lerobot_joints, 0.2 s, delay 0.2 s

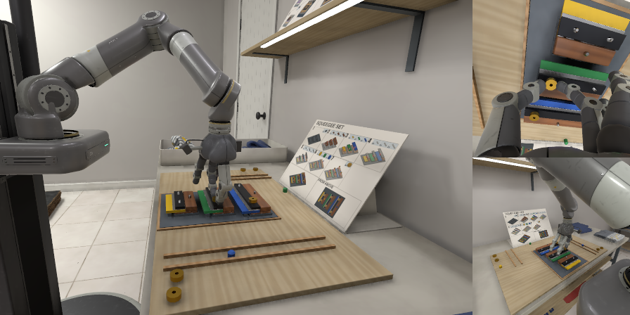R joints -40 52 -69 118 42 71 172, 513 -100 74, -1 5 -100, -27 96 5, 19, tips 0 -23 176, 30 110 168, 0 20 179, -30 110 168. Torso joints 734. Base. Camera 448 -776 341, 16 96 -23, 99 -16 4
{"j1.pos": -39.6, "j2.pos": 52.2, "j3.pos": -68.8, "j4.pos": 117.7, "j5.pos": 42.1, "j6.pos": 70.9, "j7.pos": 172.5, "grip.pos": 13, "thumb_x.pos": 0.0, "thumb_y.pos": -22.6, "thumb_z.pos": 175.8, "index_x.pos": 30.3, "index_y.pos": 110.2, "index_z.pos": 167.7, "middle_x.pos": 0.0, "middle_y.pos": 20.0, "middle_z.pos": 178.5, "ring_x.pos": -30.3, "ring_y.pos": 110.3, "ring_z.pos": 167.7, "t1.pos": 734.0, "forward.pos": 0.0, "left.pos": 0.0, "turn_left.pos": 0.0}

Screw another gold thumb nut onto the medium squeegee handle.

{"j1.pos": -39.6, "j2.pos": 52.2, "j3.pos": -68.8, "j4.pos": 117.7, "j5.pos": 42.1, "j6.pos": 70.8, "j7.pos": 172.5, "grip.pos": 16, "thumb_x.pos": 0.0, "thumb_y.pos": -25.9, "thumb_z.pos": 176.1, "index_x.pos": 30.3, "index_y.pos": 110.2, "index_z.pos": 167.7, "middle_x.pos": 0.0, "middle_y.pos": 23.4, "middle_z.pos": 178.6, "ring_x.pos": -30.3, "ring_y.pos": 110.4, "ring_z.pos": 167.6, "t1.pos": 733.9, "forward.pos": 0.0, "left.pos": 0.0, "turn_left.pos": 0.0}
